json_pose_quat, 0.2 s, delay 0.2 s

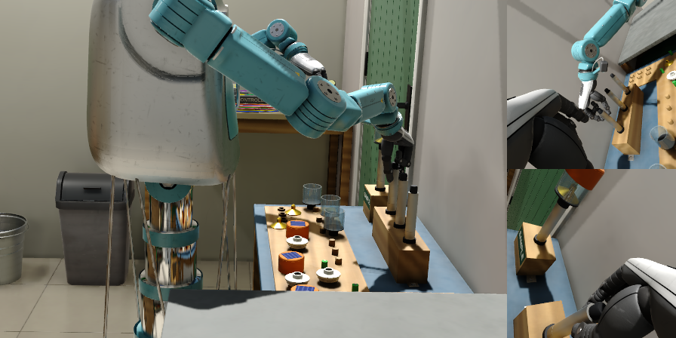R 521 100 929, 0 0 -100, 76 65 0, 7, tips 17 31 124, 17 61 125, 7 45 62. L 343 293 1063, 17 -20 -97, -60 75 -26, 72, tips 15 12 123, 15 -105 124, 6 -44 74. Base. Camera 134 -1652 1404, 3 97 -26, 100 -2 3
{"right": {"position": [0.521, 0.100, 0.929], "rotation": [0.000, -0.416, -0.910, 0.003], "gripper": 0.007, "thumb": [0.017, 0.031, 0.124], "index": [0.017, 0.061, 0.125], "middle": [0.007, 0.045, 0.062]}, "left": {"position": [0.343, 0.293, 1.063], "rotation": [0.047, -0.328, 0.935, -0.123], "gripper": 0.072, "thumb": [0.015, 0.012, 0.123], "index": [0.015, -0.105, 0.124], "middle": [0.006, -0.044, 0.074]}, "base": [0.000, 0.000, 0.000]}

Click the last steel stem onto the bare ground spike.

{"right": {"position": [0.520, 0.098, 0.927], "rotation": [0.001, -0.416, -0.909, 0.009], "gripper": 0.000, "thumb": [0.018, 0.045, 0.119], "index": [0.019, 0.047, 0.120]}, "left": {"position": [0.344, 0.293, 1.063], "index": [0.016, -0.106, 0.124], "middle": [0.006, -0.043, 0.074]}}
